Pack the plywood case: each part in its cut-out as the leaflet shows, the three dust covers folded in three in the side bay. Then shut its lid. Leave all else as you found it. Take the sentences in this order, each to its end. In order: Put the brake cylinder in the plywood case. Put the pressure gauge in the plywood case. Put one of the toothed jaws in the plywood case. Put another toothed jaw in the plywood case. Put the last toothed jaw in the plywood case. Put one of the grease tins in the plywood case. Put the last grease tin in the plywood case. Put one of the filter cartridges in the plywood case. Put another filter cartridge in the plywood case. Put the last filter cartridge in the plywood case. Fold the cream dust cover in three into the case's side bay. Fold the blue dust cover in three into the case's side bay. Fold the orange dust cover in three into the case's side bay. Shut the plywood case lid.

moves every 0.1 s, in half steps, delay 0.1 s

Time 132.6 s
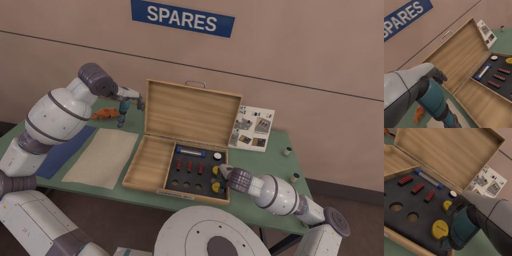C542 R567708376500600500509500600066t522515654i530601655m506601655e672686322 L449637411500600501456501410119t521514652i530370654m506370654e372651324

R525476496
hold
R499502502498500499500
hold
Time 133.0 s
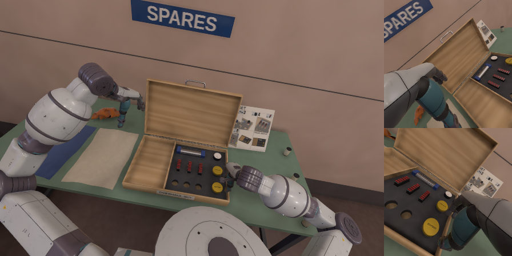C542 R572703376500600500507500600066t522515654i530601655m506601655e676683318 L449637411500600501456501410119t521514652i530370654m506370654e372651323

R507500497i500498500m500498500
R541500485500498500500t499504500i500495500m500495500
R576500473500494500500
R598500467500494500500t500504500i500496500m500496500e575472369
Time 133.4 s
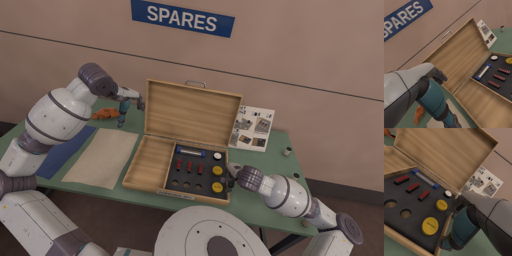C542 R575703375501600500507500600063t522515654i530599655m506599655e679683314 L448637411500600501456501410119t521514652i530370654m506370654e372651323

R600502464502494501500t500504500
R597500464502494501500t500503499i500497499
R596502466500494500500t500501500i500499500
R597500469499494502500t500501500
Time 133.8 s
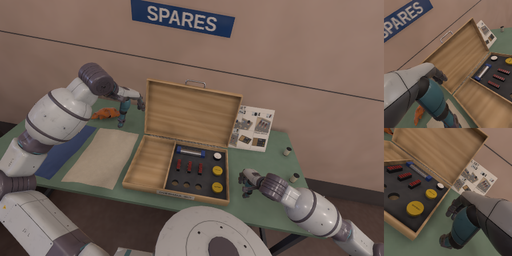C542 R599703367501600501501499600053t521521653i530594654m506595654e696674278 L449637411500600501456501410119t521514652i530370654m506370654e372650323

R596502466499494502500
R597500464500494500500
R598500467500494500500
R598500467500494500500
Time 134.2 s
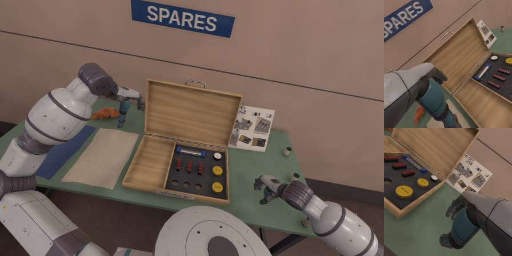C542 R619703360501600500496500600053t521521654i530595655m506595654e699661247 L449637411500600501456501410119t521514652i530370654m506370654e372650323

R596502466500494500500e485438378
R596502466502496501500e478448388
R598500467500496503500e474452400
R598500467499494502500e473454411
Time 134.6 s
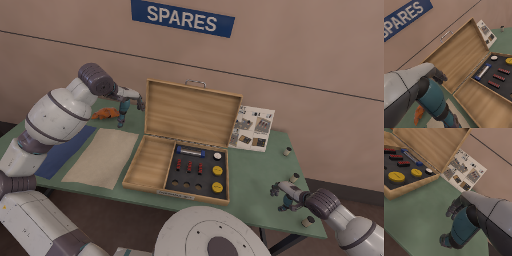C542 R637704354501600500492500600053t521521654i530595655m506595654e697652228 L449637411500600501456501410119t521514652i530370654m506370654e372651323

R598502467500494500500e472460423
R596502466500494500500e473468431
R596502466500494500500e475476442
R596502466500494500500e478486452
